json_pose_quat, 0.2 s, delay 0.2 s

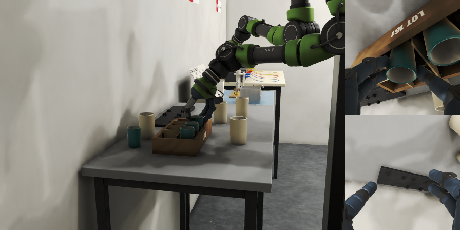R 304 -499 193, 39 15 -91, -27 96 4, 77, tips 0 -48 146, 12 47 147, -12 46 147. L 441 21 80, 23 -32 -92, 81 59 0, 37, tips 0 27 145, 12 -27 147, -12 -27 146. Base. Camera 452 1235 355, 6 -98 -21, -100 -5 -2
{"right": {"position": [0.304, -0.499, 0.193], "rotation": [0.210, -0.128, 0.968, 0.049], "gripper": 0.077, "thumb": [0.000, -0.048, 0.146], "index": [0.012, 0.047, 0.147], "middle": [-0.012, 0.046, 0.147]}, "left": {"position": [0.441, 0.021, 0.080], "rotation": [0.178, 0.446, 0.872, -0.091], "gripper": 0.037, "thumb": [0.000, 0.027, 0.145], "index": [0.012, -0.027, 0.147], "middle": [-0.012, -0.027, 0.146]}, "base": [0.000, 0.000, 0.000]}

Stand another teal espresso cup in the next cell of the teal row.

{"right": {"gripper": 0.078, "middle": [-0.012, 0.047, 0.147]}, "left": {"position": [0.441, 0.021, 0.074], "rotation": [0.179, 0.446, 0.872, -0.091], "gripper": 0.022, "thumb": [0.000, 0.018, 0.143], "index": [0.012, -0.019, 0.145], "middle": [-0.012, -0.021, 0.145]}}
